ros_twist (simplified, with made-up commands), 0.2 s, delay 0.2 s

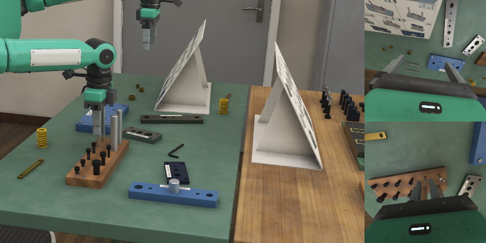R 570 -341 75, 0 0 -100, 3 100 0, 22. L 627 84 232, 0 0 -100, 0 -100 0, 110. Base. Camera 931 -1635 582, -10 94 -34, 99 12 5

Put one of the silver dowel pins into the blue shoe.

right_twist: {linear: {x: 0.000, y: 0.000, z: -0.050}, angular: {x: 0.00, y: 0.00, z: 0.00}}
right_gripper: {position: 0.022}
left_twist: {linear: {x: 0.000, y: 0.000, z: 0.000}, angular: {x: 0.00, y: 0.00, z: 0.00}}
left_gripper: {position: 0.110}
cmd_vel: {linear: {x: 0.000, y: 0.000}, angular: {z: 0.00}}
